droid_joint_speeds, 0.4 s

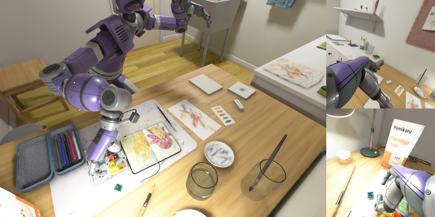R joints -29 79 69 93 44 -94 114, 358 -698 82, 30 -16 -94, -48 -88 0, 17, tips 17 25 106, 17 69 108, 6 44 74, -10 40 66. L joints 101 42 -28 135 62 -89 100, 470 55 302, 23 -76 -60, -97 -20 -11, 96, tips 15 12 123, 21 -106 124, 4 -106 125, -13 -107 122. Torso joints 347. Camera 568 -863 567, -21 68 -70, 95 30 1

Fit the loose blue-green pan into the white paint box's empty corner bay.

[-0.15, -0.26, -0.01, -0.02, 0.07, 0.80, -0.67, 0.82, 0.000, 0.000, 0.000, 0.000, 0.000, 0.000, 0.000, 0.000, 0.000, 0.000, 0.000, 0.000, 0.00, 0.00, 0.00, 0.00, 0.00, 0.00, 0.00, 0.00, 0.000, 0.000, 0.000, 0.000, 0.000, 0.000, 0.000, 0.000, 0.000, 0.000, 0.000, 0.000, 0.000]
